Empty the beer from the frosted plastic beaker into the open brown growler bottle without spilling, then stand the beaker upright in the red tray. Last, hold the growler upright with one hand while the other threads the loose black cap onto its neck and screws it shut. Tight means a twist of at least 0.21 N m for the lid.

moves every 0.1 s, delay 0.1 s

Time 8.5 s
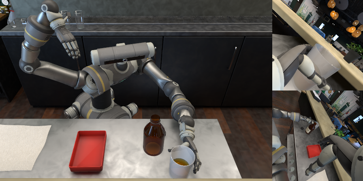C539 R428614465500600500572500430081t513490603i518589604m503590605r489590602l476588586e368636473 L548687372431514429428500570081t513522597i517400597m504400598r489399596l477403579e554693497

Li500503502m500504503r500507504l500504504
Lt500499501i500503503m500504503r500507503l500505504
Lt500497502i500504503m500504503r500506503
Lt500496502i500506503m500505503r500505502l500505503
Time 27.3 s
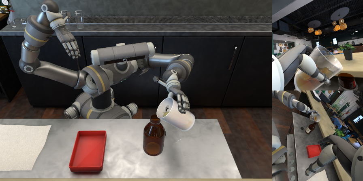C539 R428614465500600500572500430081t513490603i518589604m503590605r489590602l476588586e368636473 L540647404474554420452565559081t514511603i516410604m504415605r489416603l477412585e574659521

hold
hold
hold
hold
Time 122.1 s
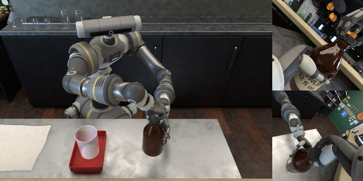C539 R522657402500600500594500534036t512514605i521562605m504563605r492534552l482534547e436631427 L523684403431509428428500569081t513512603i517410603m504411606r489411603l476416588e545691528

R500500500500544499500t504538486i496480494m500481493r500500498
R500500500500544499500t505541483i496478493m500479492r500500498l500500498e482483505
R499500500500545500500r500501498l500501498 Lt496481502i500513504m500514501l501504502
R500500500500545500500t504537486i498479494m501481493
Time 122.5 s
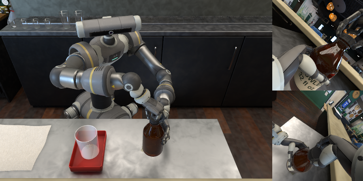C539 R522657402500600500595500468035t512515604i520562605m504563605r492533549l482534544e425624428 L523684403431509428428500570081t513512603i518410603m504411606r489411603l476416588e545691528

R500500500500536499500t503529491i498483496m501484495r500501499
R500500500500524499500t504533488i498481495m500482494r500501499l500501499
R500499500500517500500t504531489i497482495m500483494
R500500500500515500500t503529491i497483496m500484495r500501499
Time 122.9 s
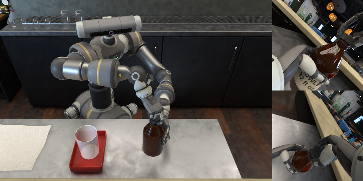C539 R522657402500600499569499428035t512515604i521562605m504563605r492535547l482535543e426616431 L523684403431508428428500570081t513512602i518409603m503411606r489411603l477417588e545691528

R500500500500515500500e507497502
R499499500500515500500r499501500
R500500500500511500500
Rt503531490i498481495m500483494
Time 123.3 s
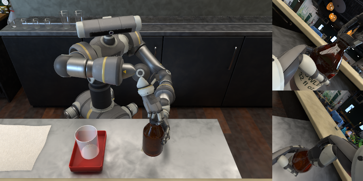C539 R522657402500600499552499414036t512515604i520563606m505563605r491536547l482535542e430613433 L523684403431508428428500570081t513512602i518409603m503411606r489411603l477417588e545691528

Rt503529491i498483495m500484494
Rt503531490i497482495m500483494
Rt503528492i497484496m500485495
Rt501514497i499492498m500492498
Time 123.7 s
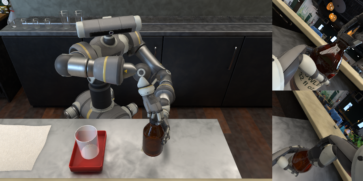C539 R522657402500600499550499413036t512515604i521562605m505563605r491536547l482535542e431613433 L523684403431508428428500570081t513512602i518409603m503411606r489411603l477417588e545691528

Rt500501500i501500500m500500501
Rt500499500i500501500m500501500
hold
Ri500501500m500501499
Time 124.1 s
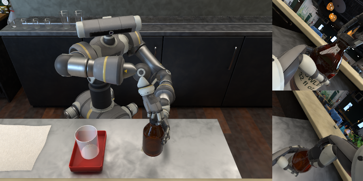C539 R522657402500600499550499413040t512512604i521564606m505565606r491536547l482535542e431613433 L523684403431508428428500569081t513512602i518409603m503411606r489411603l476417588e545691528

Rt500499500i500501500m500501500
Rt500495500i500505500m500505500r500500501l500500501 Lr501506501l500503502
Rt500493500i499508500m500508500r500498503l500499503
Rm500508500r501497503l501497503
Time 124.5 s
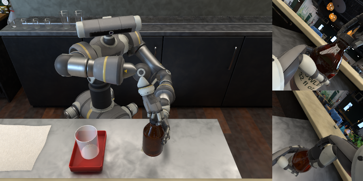C539 R522657402500600499550499413046t512509604i521568606m505568605r491536548l481535543e431613433 L523684403431508428428500569081t513512602i518409603m503411606r490411603l476417588e545691528

Rt500497500i499503500m500503500r500500504l500499503
Rr500500503l501498503
Rt500501500r500499503
R500500500501489500500r500499503l501499502
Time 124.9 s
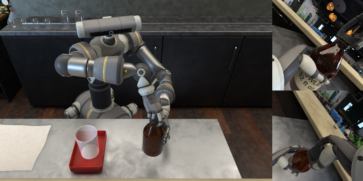C539 R522657402500600499550499413055t512505604i520573606m505573605r492534552l482532547e431613433 L523684403431508428428500569081t513512602i518409603m503411606r490411603l476417588e545691528

R500500500501470500500
R499500499500459500500
R500500500500456500500l500501501
R501500500500456500500r500500501
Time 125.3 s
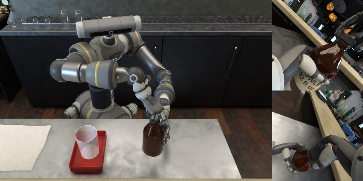C539 R522657402500600500584500445054t512506604i520573606m505573605r492533555l482532549e426617431 L523684403431509428428500569081t513512602i518409603m503411606r490411603l476417588e545691528

R500500499500456500500
R499500499500456500500l500500501e512523493
R500501500499456500500
R500501500499455500500
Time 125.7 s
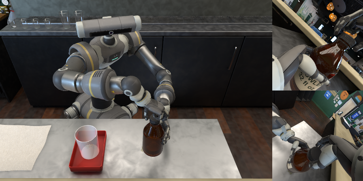C539 R522657402500600500600500509054t512506604i520573606m505573605r492533556l482533550e427627427 L523684403431509428428500569081t513512602i518409603m503411606r490411603l476417588e545691528

R501500500500455500500
R501500501500467500500
R500501501500486500500
hold
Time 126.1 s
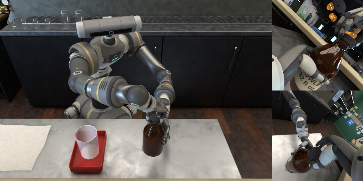C539 R522657403500600500580500560054t512506604i520573606m505573605r492533556l482533550e442631428 L523684403431508428428500569081t513512602i518409603m503411606r490411603l476417588e545692528

hold
hold
hold
Rt500502500i500499500m500498500
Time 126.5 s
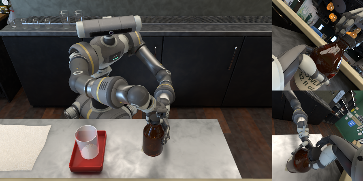C539 R522657402500600500580500560054t512506604i520573606m505573605r492533556l482533550e443631428 L523684403431508428428500569081t513512602i518409603m503411606r490411602l476417588e545692528

Rt500505500i500496500m500495500
Rm500495500
Rt500505500i500496500m500495500
Rt500504500i500496500m500495500
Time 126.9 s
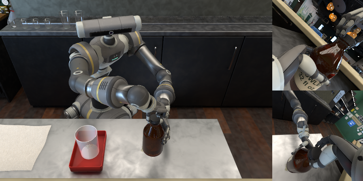C539 R522657402500600500580500560046t512510604i520569606m505568606r492533556l482533550e443631428 L523684403431508428428500569081t513512602i518409603m503411606r490411602l476417588e545692528

Rt500504500i500495500m500495500
Rt500499500i500495500m500494500
Ri500494500m500499500
Ri500494500
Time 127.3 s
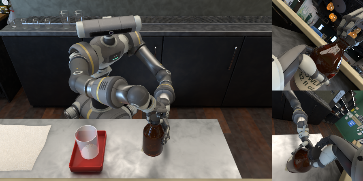C539 R522657402500600500580500560040t512511605i520564606m505564606r492533556l482533550e443631428 L523684403431508428428500569081t513512602i518409603m503411606r490411602l476417588e545691528

Rt501511499i499495499m500494498l500500499
Rt502528494i498488497m500486496r500500498l500500498
Rt503533491i498486496m500485495l501500498
R500500500500503500500t502531491r500500497l501501498
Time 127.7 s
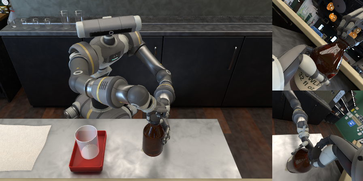C539 R522657402500600500580500560036t513513605i520562606m505562605r492533554l482533549e443631428 L523684403431508428428500569081t513512602i518409603m503411606r490411602l476417588e545692528

R500500499500518500500t502531491i498484496m500484495l501501498
R500500499500532500500r500500498
R499500500500537500500t503533489i498483495m499482494r500500498l500500498
R500500500500537499500t504537487i498481495m499480493r500500498e471491500
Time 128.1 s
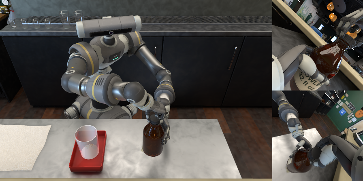C539 R522657402500600500595500531036t512514605i520562605m505563605r492533552l483534547e435630427 L523684403431508428428500569081t513512603i518409603m503411606r490411602l476417588e545691528

R500500500500532499500t505540484i498479494m499478492r500500498l500500498
R499500500500526500500t505538485i498480494m500479492r500500498
R500500500500524500500t504531491i498485496m500483494r500501498l500501498
R500500500500524500500r500501498
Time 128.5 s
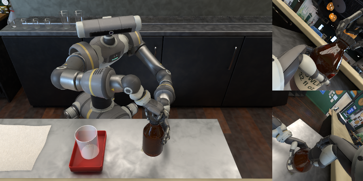C539 R522658402500600500599500485035t511514604i521561605m506563606r492533549l482534544e426625428 L523684403431508428428500569081t513512602i518409603m503411606r490411602l477417588e545691528

R500500500500524500500
R500500500500524500500t506533489i497484495m499482493r500501499l500501499e500490504
R499500499500525500500t509537486i497482494m498479492
R499500499500525500500t511540484i496480494m498477491
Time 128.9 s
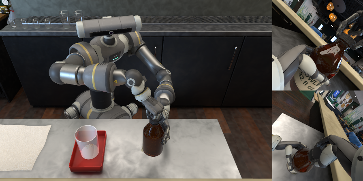C539 R522658402500600500587500451035t508514604i521560605m506563606r492535548l482535543e424620429 L523684403431508428428500570081t513512602i518409603m503411606r490411602l477417588e545691528

R500500500500524500500t512542482m498476490r500501499
R500500500500523500500
R499500499500518500500t514542482i497480493
R499500499500512500500
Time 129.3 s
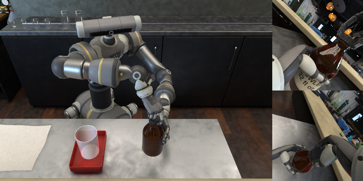C539 R522658402500600499566499425034t506515604i520560605m505563606r492536547l482535543e427614432 L523684403430508429429500570081t513512602i518409603m503411606r490411603l477417588e545691528

R500500500500499500500t516542482r499501500 L500500500500500500500
hold
Rt517542481
hold
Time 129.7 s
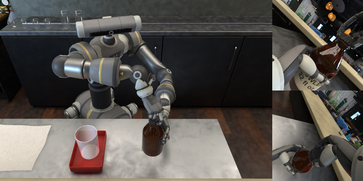C539 R522658402500600499565499424034t507514604i521559605m504563606r491536547l482535543e428614432 L523684403429508430429501571081t513512602i518409603m503411606r490411603l477417588e546690528

hold
R499500500500504500500t517542481
R499500500500507500500
R500500500500507500500
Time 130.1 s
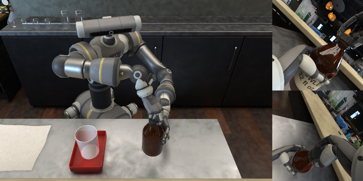C539 R522658402500600499563500423034t507514604i521559605m504563605r491536547l482535543e428614432 L523684403429508430430501571081t513512602i518409603m503411606r490411603l477417588e546690528

R500500500500507500500
R500500499t518543480
Li500514504m502513501l499504502
hold
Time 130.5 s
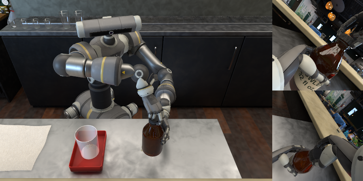C539 R522658402500600499559500419034t507515604i521559605m505563606r491536547l482535543e429613433 L523684403429508430430501571081t513512602i518409603m503411606r490411603l477417588e546689528

hold
hold
hold
hold
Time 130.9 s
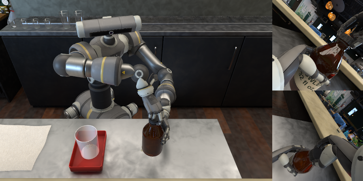C539 R522658402500600499559500419034t507515604i521559605m505563606r491536547l482535543e429613433 L523684403429508430430500571081t513512602i518409603m504411606r490411603l476417588e546689528

hold
hold
Rt512524494i498490497m499487496 Lt498490502i500507502m500507501r500503501l500502501
Rt500501500i500499500m500499500 Lt500501500i500501500m499500500r500501500l500499500
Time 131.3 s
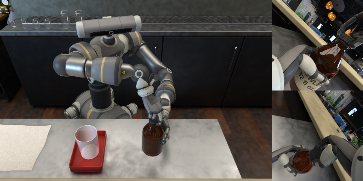C539 R522658402500600499559500419034t507514604i521559605m505563606r491536547l482535543e429613433 L523684403429508430430500571081t513512602i518409603m504411606r490411603l476417588e546689528

Rt500499500i500501500m500501500 Li500499500m500499500r500499500
Lm500499499
Rt502501500i500501500m500501500 Lt500498501i500498499m501499499r500498499l500499499
Rt502501500i500501500m500501500 Lt500499500m500498499l500498499
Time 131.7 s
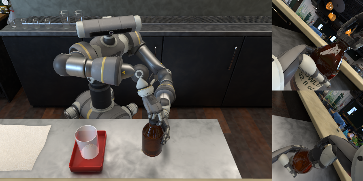C539 R522658402500600500558500418039t505511604i521561605m505565606r491536547l482535543e429613433 L523684403430508429429500570081t513515601i518407603m504410605r490410602l476417588e546690528

Rt502497500i500505500m500504500 Lt501503499i500495497m500495497r500495497l499495497
Rt505494500i499510500m500507500r500500503l500499501 Lt501507496i500493495m500492495r500492495l499487492
Rt506493500i499511500m500509500r500498505l501498505 Lt504509494i500491493m500490493r500490493l500487490
Rt504493500i499511500m500510499r501497504l500499503 Lt504509494i500490492m500489492r500490493l499486489
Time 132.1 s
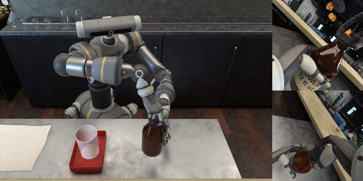C539 R522658402500600499558500418050t509507604i521568605m505570606r491536549l482535543e429612433 L523684403430508429429500570081t513520599i518402599m504403601r490404598l476410584e545690528

Rt502497500i499506500m500506499r500499504l500499505 Lt499506494i500490492m499490492r500489493l499492493
Ri500501500m500502500r500500504 Lt498503497i500494496m499494496r500493496
R500498500i500499500m500499500l501499503 L502500502t497501498i500499499m500498499r500498498l499496496
R500495500m500498500 L504499504i500502502
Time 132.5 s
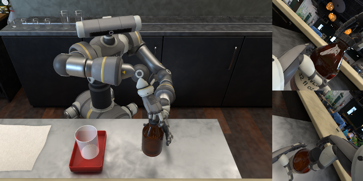C539 R522658402500600499558500418061t512503604i520575605m505577605r491534554l482533549e429612433 L523684403430508429429500570081t514528593i518391591m503392593r489392591l475400576e545691528

R500490502m500498500 L509498509
R499484503 L515497514
R497478506 L520496519
R495476511 L522493521
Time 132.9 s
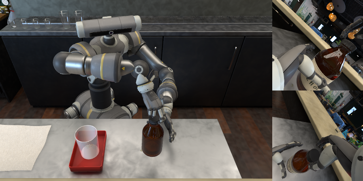C539 R522652403500600499558500418060t512503604i520575605m505575605r492534555l482532550e429611434 L528683408430508429429500570081t513528592i518393593m504393594r489393591l475397573e549690532

R493476517 L523490522
R491477521 L524488523
R492481519 L521489521
R494486514 L515490516
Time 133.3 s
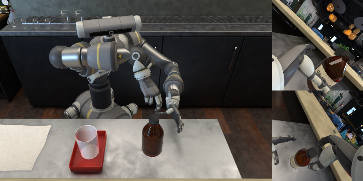C539 R518642411500600499558499418059t512503604i520575605m505575605r492534555l482532550e426606437 L538679419430508429428500570081t513528592i518394593m504393594r489393591l475397573e558685542

R496493508 L509495509
L504498503
L501500500
hold
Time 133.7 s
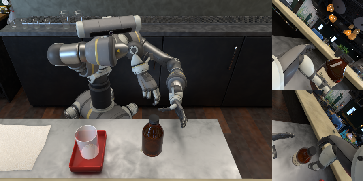C539 R517639414500600499558499418059t512503604i520575605m505575605r492534555l482532550e424604438 L541677422430508429429500570081t513528592i518394593m504393594r489393591l475397573e562682547

hold
hold
hold
R500500500
